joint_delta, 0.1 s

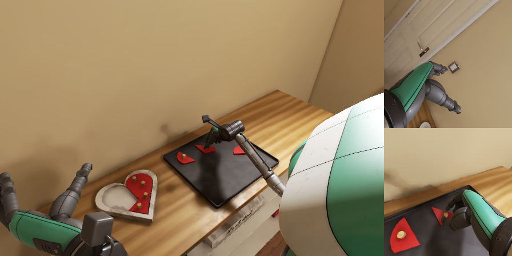R joints 4 18 38 106 5 -71 56, 429 -588 41, 43 8 -90, 18 -98 0, 11, tips 15 29 124, 15 65 126, 6 43 74, -10 40 66, -21 39 59. L joints 44 28 -30 137 1 -67 128, 518 43 439, 61 -79 3, -79 -61 -4, 96, tips 15 12 123, 21 -106 124, 4 -106 125, -13 -107 122, -28 -104 102. Torso joints 240. Base. Camera 211 227 748, 27 -76 -60, -94 -35 3

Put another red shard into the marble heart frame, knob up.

R498497500494499509500493t500505500i501494500m500500500r500500500l500500500 B500500500
